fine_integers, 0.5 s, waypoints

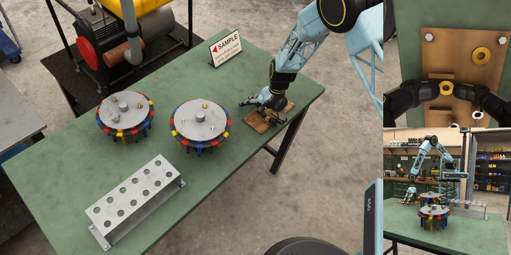R 472 -483 13, 0 0 -100, 89 -46 0, 16, tips 0 -22 158, 30 125 157, 0 18 161, -30 122 159. Base. Camera 499 382 1036, 21 -56 -80, -94 -35 0
47225,-48332,1251,-26803,-16322,-43,1615,0,-2181,15834,3034,12457,15659,0,1764,16057,-3034,12201,15945,0,0,0

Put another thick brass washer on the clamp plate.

47223,-48324,1273,-26808,-16324,-46,55,0,-1971,15602,3034,11715,16304,0,1192,15732,-3034,11558,16434,0,-1,3
